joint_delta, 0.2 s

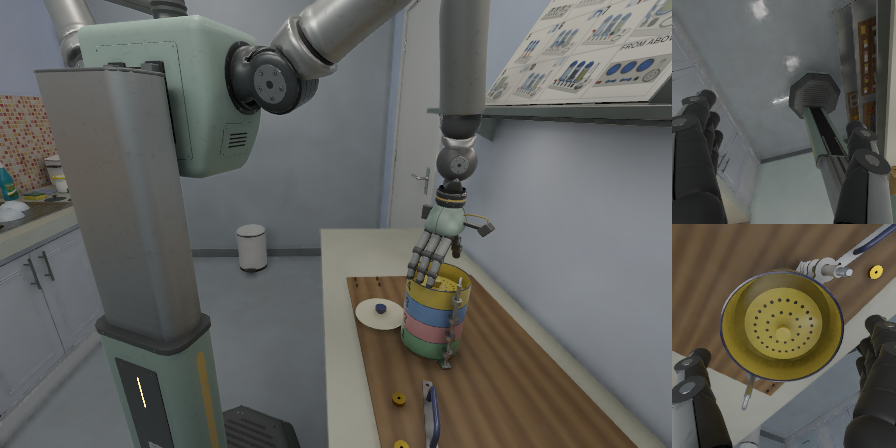R joints 14 128 -77 126 -24 4 -57, 160 -568 1042, 1 1 -100, -90 43 -1, 126, tips 0 -85 139, 23 83 141, 0 83 141, -23 84 141. L joints -8 140 22 113 -73 48 -136, 430 360 1371, 0 0 -100, 0 -100 0, 126, tips 0 76 145, 23 -74 147, 0 -74 147, -23 -74 147. Torso joints 906. Base. Camera -500 -547 1367, 88 31 -35, 34 -94 2

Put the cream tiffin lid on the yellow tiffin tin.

R504522503519498504504500t500500500i500500500m500501500r500499500 B500500500
